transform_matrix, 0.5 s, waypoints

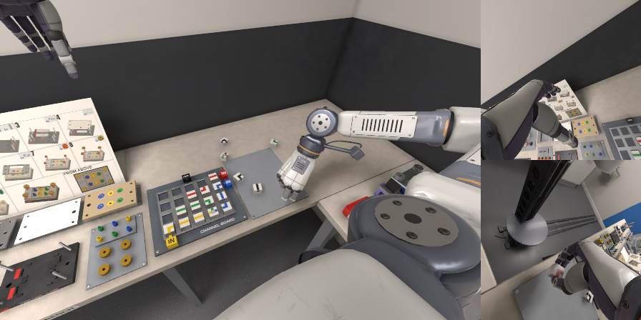R 295 -384 939, 16 -9 -98, -31 94 -14, 24, tips 15 27 124, 23 66 125, 6 66 126, -10 40 59, -21 40 54. L 623 -30 1295, 0 0 -100, -100 0 0, 96, tips 15 12 123, 21 -106 124, 4 -106 125, -13 -107 122, -28 -104 102. Base. Camera 113 -49 1431, 56 -42 -71, -61 -79 0
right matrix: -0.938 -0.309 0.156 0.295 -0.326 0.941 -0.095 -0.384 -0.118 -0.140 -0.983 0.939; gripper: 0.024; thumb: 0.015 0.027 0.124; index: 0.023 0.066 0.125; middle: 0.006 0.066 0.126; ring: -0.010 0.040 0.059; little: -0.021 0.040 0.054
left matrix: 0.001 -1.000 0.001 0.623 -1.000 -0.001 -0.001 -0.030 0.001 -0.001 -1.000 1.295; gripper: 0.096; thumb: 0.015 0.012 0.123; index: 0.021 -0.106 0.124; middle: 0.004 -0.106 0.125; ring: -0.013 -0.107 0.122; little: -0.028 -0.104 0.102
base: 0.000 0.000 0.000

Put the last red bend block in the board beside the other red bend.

right matrix: -0.968 0.245 0.059 0.364 0.237 0.964 -0.118 -0.332 -0.086 -0.100 -0.991 0.939; gripper: 0.009; thumb: 0.016 0.034 0.123; index: 0.023 0.062 0.125; middle: 0.006 0.062 0.124; ring: -0.010 0.041 0.058; little: -0.021 0.041 0.052
left matrix: 0.000 -1.000 -0.001 0.624 -1.000 0.000 0.000 -0.030 0.000 0.001 -1.000 1.295
